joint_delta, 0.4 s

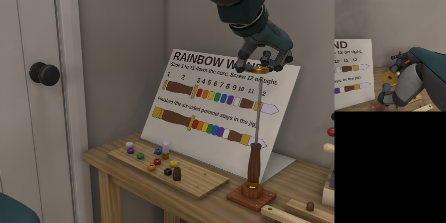R joints 28 19 109 6 44, 612 -259 282, 44 24 -87, 47 -88 0, 18, tips 17 24 107, 17 68 108, 6 45 64. Torso joints 632. Camera -128 -325 434, 90 32 -31, 33 -94 0

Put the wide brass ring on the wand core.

R505504498497497485t500502499i501495498m500500500
